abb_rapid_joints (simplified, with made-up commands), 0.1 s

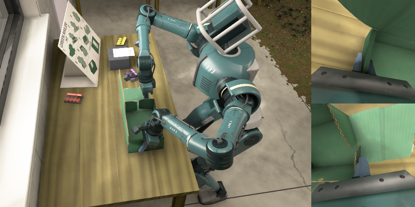R joints 107 26 -105 113 -77 70 -99, 378 -30 50, 0 13 -99, 3 -99 -13, 0. L joints 111 56 -120 126 70 -66 75, 441 223 22, 38 1 -92, 1 -100 0, 9. Torso joints 264. Base. Camera 556 978 1111, -15 -67 -73, -98 19 3
T_ROB_R: MoveAbsJ [106.9,25.9,-105.2,112.5,-77.4,69.7,-98.8], v10, fine, tool0;
T_ROB_R: g_MoveTo 0.0;
T_ROB_L: MoveAbsJ [111.4,56.3,-120.2,126.0,69.9,-65.9,74.6], v10, fine, tool0;
T_ROB_L: g_MoveTo 9.3;
Set_torso [264.5];
Set_base [0.0,0.0,0.0];

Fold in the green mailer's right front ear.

T_ROB_R: MoveAbsJ [106.2,21.5,-104.3,109.3,-77.2,69.8,-97.4], v200, fine, tool0;
T_ROB_L: MoveAbsJ [110.6,56.3,-120.7,126.3,67.1,-65.2,76.3], v40, fine, tool0;
T_ROB_L: g_MoveTo 8.0;
